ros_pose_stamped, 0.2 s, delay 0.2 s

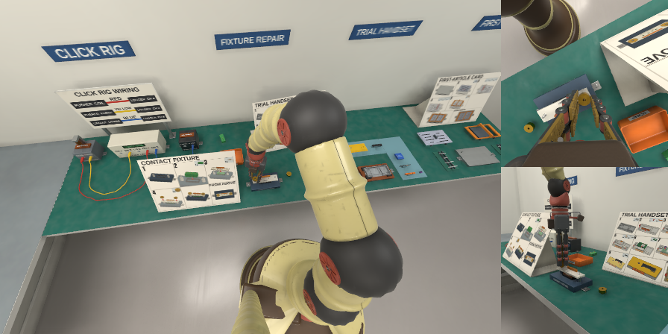R 478 243 79, -1 0 -100, 12 99 -1, 25. Base. Camera 44 205 939, 49 7 -87, 15 -99 0
pose: {position: {x: 0.4776, y: 0.2434, z: 0.0791}, orientation: {x: -0.061, y: -0.998, z: 0.002, w: 0.004}}
gripper: {position: 0.0250}
base: {forward: 0.0000, left: 0.0000, turn_left: 0.000}

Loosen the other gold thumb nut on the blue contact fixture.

pose: {position: {x: 0.4764, y: 0.2433, z: 0.0795}, orientation: {x: 0.139, y: -0.990, z: -0.002, w: 0.005}}
gripper: {position: 0.0362}
